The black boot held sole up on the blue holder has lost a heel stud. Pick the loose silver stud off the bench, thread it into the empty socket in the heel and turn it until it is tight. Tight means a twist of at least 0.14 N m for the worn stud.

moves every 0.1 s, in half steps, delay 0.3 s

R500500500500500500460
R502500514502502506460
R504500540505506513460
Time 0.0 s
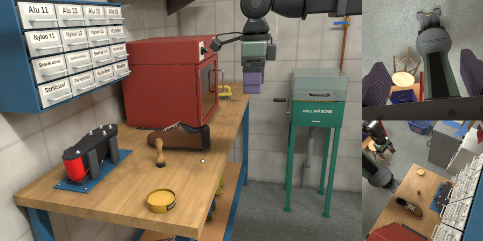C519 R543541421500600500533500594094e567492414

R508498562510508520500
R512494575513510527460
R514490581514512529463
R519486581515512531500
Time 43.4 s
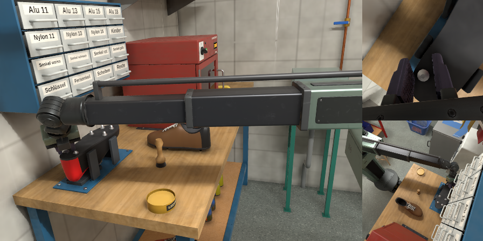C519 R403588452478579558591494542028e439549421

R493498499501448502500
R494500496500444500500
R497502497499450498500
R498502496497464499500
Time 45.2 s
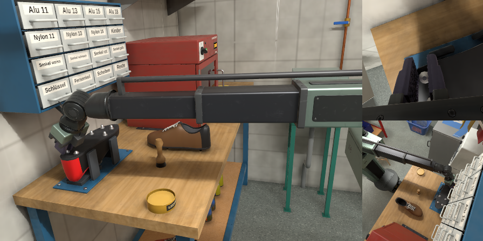C519 R402588450448579533549495587016e451549430

R502500504500526500500
R502500504500534500500
R502500504500536500500
R502500504500536500500
R502500504500534500500
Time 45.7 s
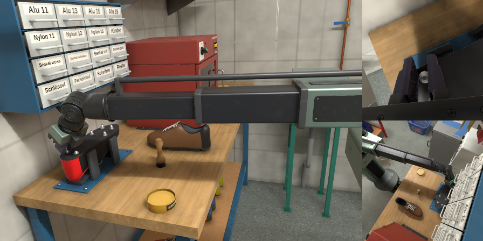C519 R402588451453579540560495580016e449549427

R502500504498530501500
R502500504498526501500
R501500502500516500500
hold
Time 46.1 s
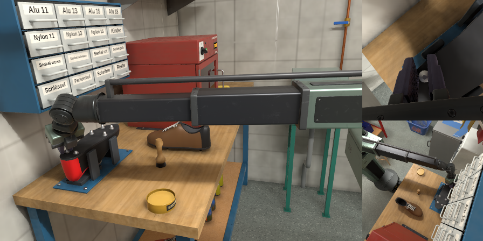C519 R402587452465579551579496561016e444549423

hold
R500500500500500500515
R500500500500500500512
hold
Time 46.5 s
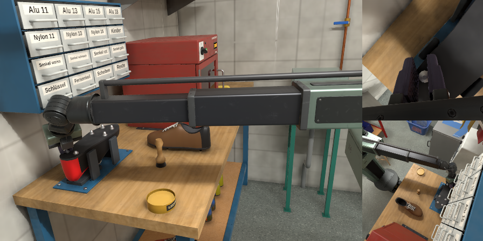C519 R402588452470579554584496554016e442549423

hold
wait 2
R497500499500498500500
R496498500501484502500
R496498500501470502500
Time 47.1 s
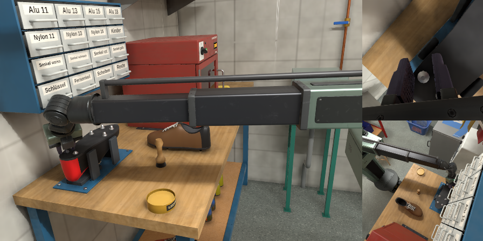C519 R403587452470579554584496554027e442549423

R497498497503454501500
R496498495502446499500
R497500497500454500500
R497502499499466498500
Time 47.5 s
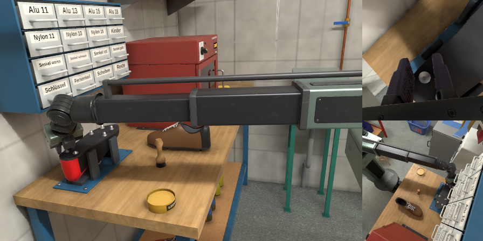C519 R402587452463578550577496563028e445549424

R499502498499482498500
hold
hold
hold
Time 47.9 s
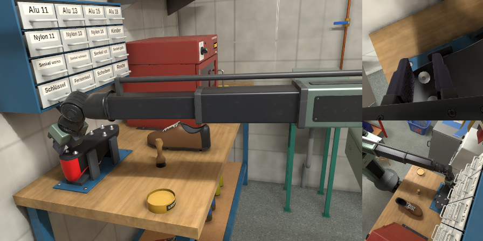C519 R401587451448578535551495586028e451549430

hold
R500500500500500500472
hold
hold
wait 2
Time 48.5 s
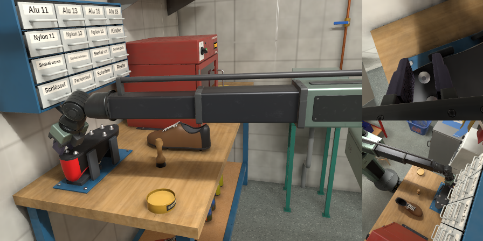C519 R401587451448578534550495587028e451549430

hold
R501500502500502500500
R501500502498514501500
R502500504498526501500
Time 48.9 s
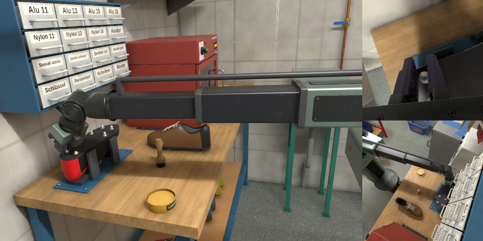C519 R401587451448578534550495587016e451549430

R502500504498532501500
R502500504498536501500
R502500504500536500500
R501500502500534500500
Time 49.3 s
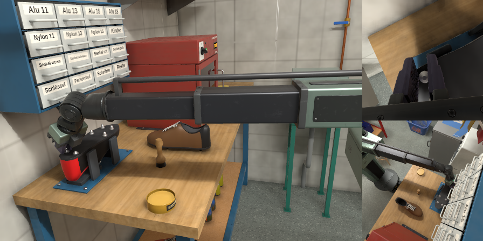C519 R401587451454578541564497577016e449549427

R502500504498534501500
R502500504499536503500
R501500502499532503500
R501500502498524501500
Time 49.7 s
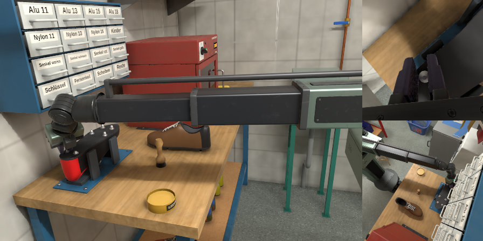C519 R402587452465578551580497560016e445549424

R498500501500512500500
R498500501500504500500
hold
hold
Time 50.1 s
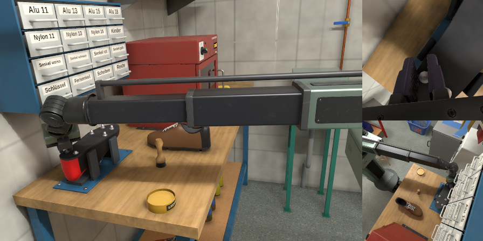C519 R403587453475578557591498542016e440549422

R497500499500500500534
hold
hold
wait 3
R500500500
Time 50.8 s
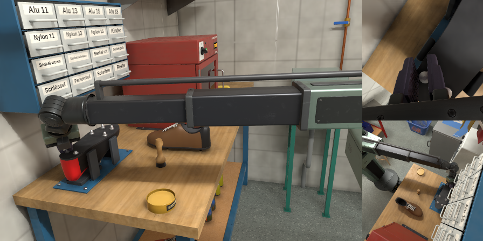C519 R403587453476578557591498542016e439549422

hold
R500498500501494502500
R501492497506482504500
R503490497508478503500
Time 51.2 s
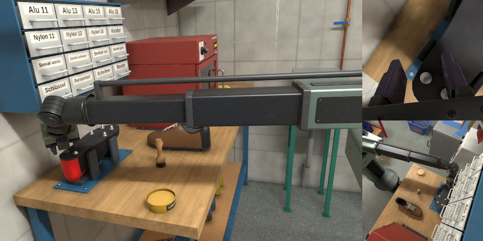C519 R402587453476578557591498542050e439549422

R503492497505480502500
R504494498503480503500
R511492495504472505500
R518492490506466504500
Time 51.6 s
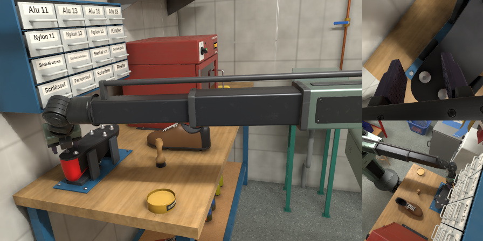C519 R403586452468576557586498551050e443549421

R524492490504466505500
R530494489502466504500
R538496488501464502500
R546498485501464502500
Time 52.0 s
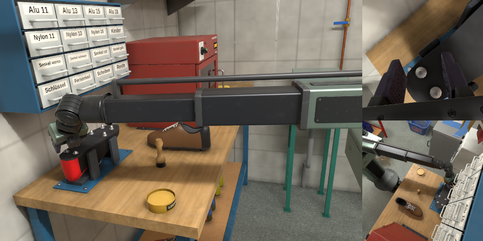C519 R405585451453573550572498570050e455549423

R555500481501464502500
R565500479499464503500
R572500481498466501500
R568500482498470501500
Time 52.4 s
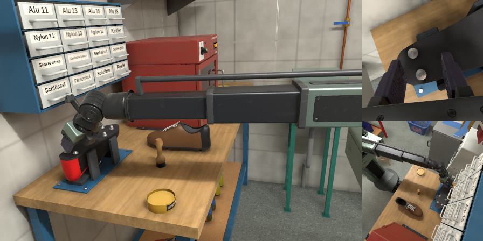C519 R413584448441571538553498585050e466549425

R554500484498478501500
R533502491497486499500
R514502496
hold
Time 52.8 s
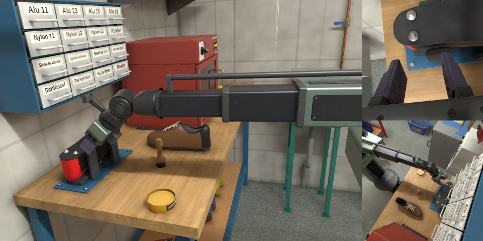C519 R428584444433571522530499595050e485549428

hold
hold
hold
hold
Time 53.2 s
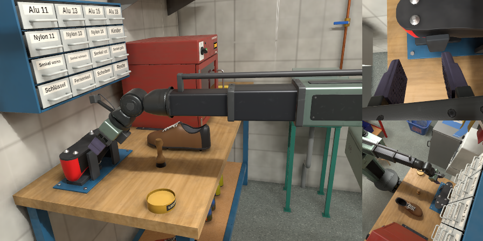C519 R432584442432571517524500597050e490549429

hold
hold
hold
hold
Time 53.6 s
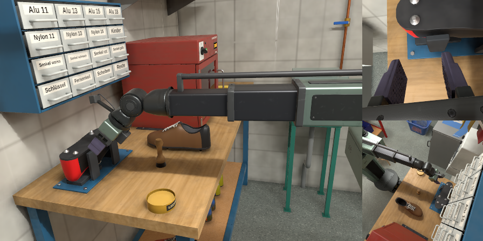C519 R432584442432571517524500597050e490549429

hold
hold
hold
hold
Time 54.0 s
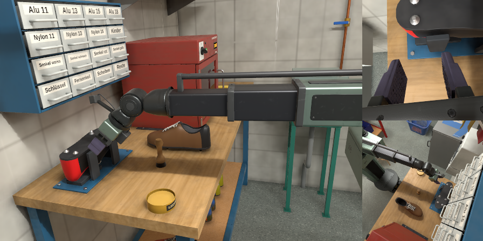C519 R432584442432571517524500597050e490549429

done
